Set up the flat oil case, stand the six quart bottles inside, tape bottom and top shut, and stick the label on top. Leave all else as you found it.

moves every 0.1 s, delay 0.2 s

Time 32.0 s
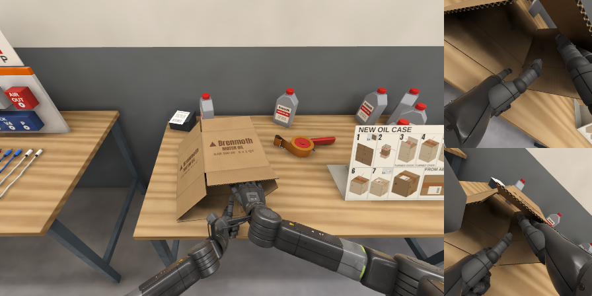C543 R520652345497595531492468595028t556604574i527642599m504651606r482643599l461621588e596611273 L524668334591529531542451423011t602435562i532358599m505460564r490463559l477462555e432629252 E500543

R514513501i500503497m500502497 Ll503500499
R523523501m500502497 Li487495492l501500499
R527531500i500503497m500502497e516497487 L496507498i487495492
R528536499i500502498m499504495 L495505500i487495492
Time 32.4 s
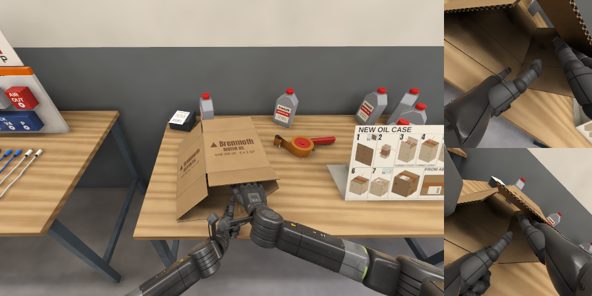C543 R522655345497595531492469595028t556604574i527642599m505652604r483645597l461621588e598611272 L525668334591528530541451423012t601434562i532355596m505460564r490463559l479462555e432629252 E500543

R524537496r499500501 L494499501i487495492
R519536490 L492493502496499498500i487495492
R513528481m499502498 L488488495497500498500i486495492
R509518470i500499500m500500501r500499501 L485484482499500498500t503505497i488495491
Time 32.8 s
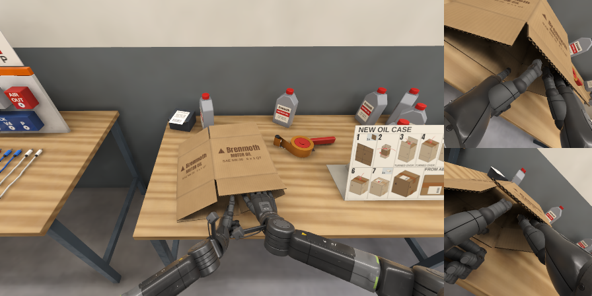C543 R533668345497595531492468594030t556604574i527645596m505653602r483646596l461621588e602611267 L524667334591528530540450424012t601434563i529355595m505460564r490463559l479462554e431629253 E500543

R507507460499500500500m500499502l498501498e514499477 L479483467500500499500t508511492i493496492e472497475
R505497453498500500500i500499501m500498502e517495478 L475483457t508512492i500497493e467496465
R504492451497500500500l499499500e518493478 L472483460500500499500t502503498i509500500e466492468
R503490452496500500500l500499500e516493479 L471485474t495493504i509502504e467490478
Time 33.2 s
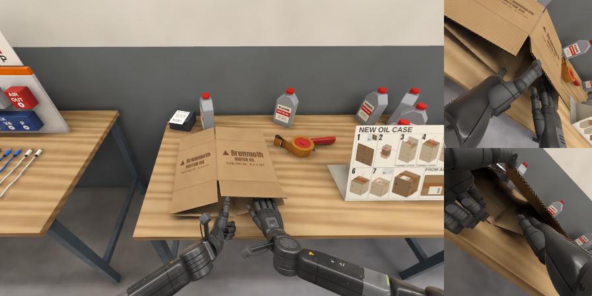C543 R537676334497595532491468594031t556604574i527644596m504655601r482645598l461621587e606612258 L519662329592528529540449424017t602437561i517350588m505460564r490463559l479462554e424628249 E500543

R503486457494500500500l500503497e516491484 L469487496499500499500t494491505i506503504e469486497
R504477465491500499500 L469489519498500498500t496494504i503502503e471484517
R505465478488501499500 L469489537498500498500t499498502i501504504e473481530
R506453491485501499500l500500499 L469490544497500498500i500503504e475478536
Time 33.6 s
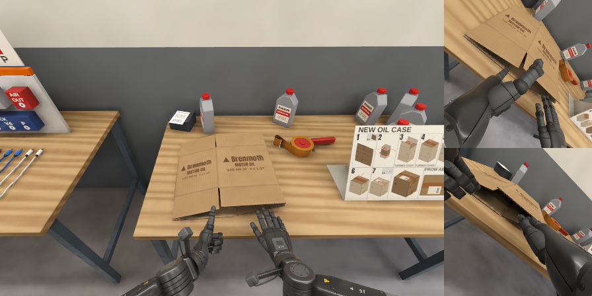C543 R539672317497596527491473596030t556604574i527644597m504653602r482645598l461619590e613609251 L508656319592527529540448424015t602436561i526353592m505460564r490463559l479462554e411624241 E500543

R507450503485502500500l500500499 L467490546497500499500
R507457511485504503500l500499500 L466490546497500499500
R507469519487508507500l499502497 L465489547497500499500
R507480525489511511500 L465489547497500499500
